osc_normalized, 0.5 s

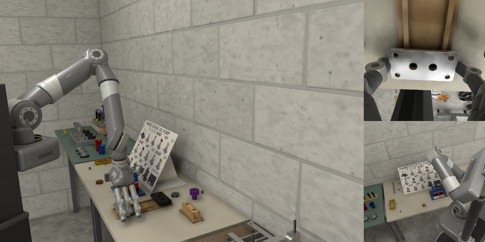R 255 -300 32, 0 0 -100, -56 -83 0, 107, tips 0 -68 176, 30 103 172, 0 62 178, -30 105 172. Base. Camera -707 -1123 645, 86 47 -21, 48 -88 -3

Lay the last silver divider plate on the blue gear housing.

[0.231, 0.164, 0.476, 0.000, 0.000, 0.000, -0.21, 0.000, -0.014, 0.000, 0.000, -0.023, 0.006, 0.000, 0.019, 0.000, 0.000, -0.042, 0.019, 0.000, 0.000, 0.000]
